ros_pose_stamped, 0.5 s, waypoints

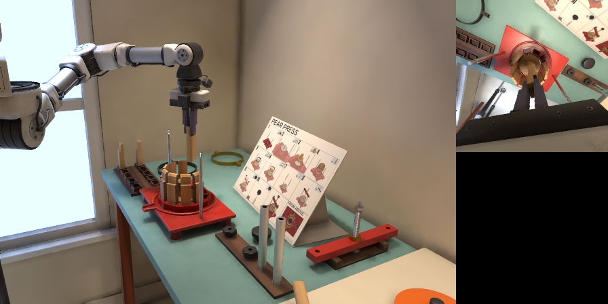R 698 -31 1034, 0 1 -100, 61 -79 -1, 10. Base. Camera 228 -1065 1349, 48 82 -32, 87 -50 2
pose: {position: {x: 0.6976, y: -0.0314, z: 1.0344}, orientation: {x: -0.947, y: -0.321, z: -0.001, w: 0.003}}
gripper: {position: 0.0098}
base: {forward: 0.0000, left: 0.0000, turn_left: 0.000}

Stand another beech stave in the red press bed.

pose: {position: {x: 0.7255, y: -0.0683, z: 0.9392}, orientation: {x: -0.898, y: -0.441, z: -0.004, w: 0.000}}
gripper: {position: 0.0000}
base: {forward: -0.0002, left: 0.0002, turn_left: 0.000}
